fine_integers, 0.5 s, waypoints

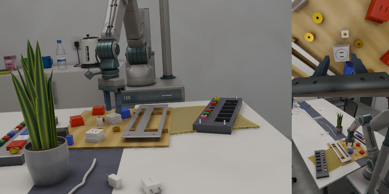R 524 -84 65, 0 0 -100, -72 -69 0, 56. Base. Camera 1643 87 355, -97 -4 -22, -3 100 -7
52426,-8420,6524,-28869,12306,13,5581,0,0,0

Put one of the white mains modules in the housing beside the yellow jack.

52369,-8919,4156,-28880,12273,-13,5581,-20,0,-3
